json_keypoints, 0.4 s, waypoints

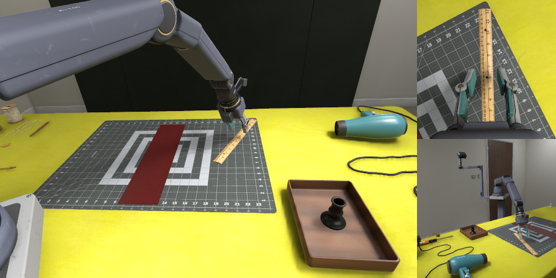R 694 352 809, 42 26 -87, 53 -85 0, 40. Camera 283 -235 1192, 38 77 -51, 88 -48 -6
{"arm": {"points": [643.0, 320.3, 913.4, 677.6, 377.0, 809.0, 709.5, 326.3, 809.3]}}

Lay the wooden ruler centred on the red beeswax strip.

{"arm": {"points": [643.2, 318.5, 883.3, 678.0, 375.8, 779.4, 709.9, 325.1, 779.4]}}
